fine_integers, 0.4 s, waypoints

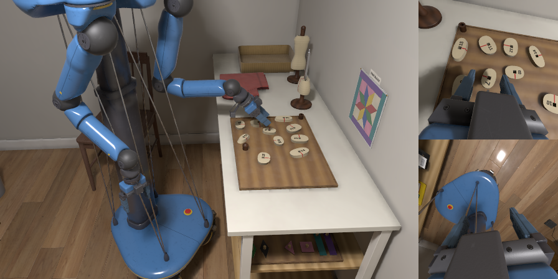R 92 -216 692, 0 0 -100, -27 -96 0, 94. L 428 337 877, 63 32 -70, 45 -89 0, 58. Base. Camera 835 -899 1683, -40 71 -58, 88 48 -3
9173,-21595,69177,-31123,4243,8,9400,42790,33677,87729,-26686,-6344,-11084,5794,0,0,0

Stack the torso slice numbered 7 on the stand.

9155,-21556,69211,-31152,3997,16,9400,42560,32885,87305,-26988,-5808,-11213,5794,1,10,-2
